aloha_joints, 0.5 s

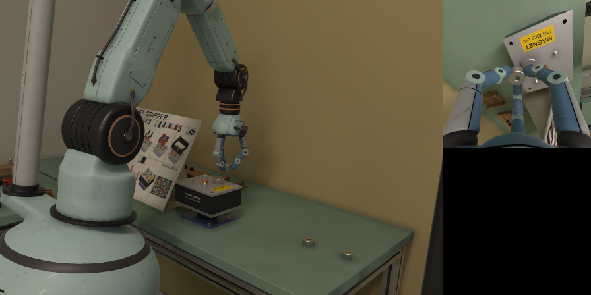R joints -9 16 114 -2 42 -117, 415 68 159, 0 0 -100, -61 79 0, 23, tips 0 -19 146, 17 10 146, -17 11 146. Torso joints 268. Base. Camera -477 -728 472, 72 66 -22, 68 -73 5
[-0.162, 0.274, 1.983, -0.041, 0.741, -2.040, 0.16, 0.000, -0.019, 0.146, 0.017, 0.010, 0.146, -0.017, 0.011, 0.146, 0.268, 0.000, 0.000, 0.000]

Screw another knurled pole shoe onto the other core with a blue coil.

[-0.271, 0.198, 2.121, -0.062, 0.680, -2.596, 0.06, 0.000, -0.006, 0.141, 0.001, 0.002, 0.138, 0.000, 0.001, 0.137, 0.268, 0.000, 0.000, 0.000]
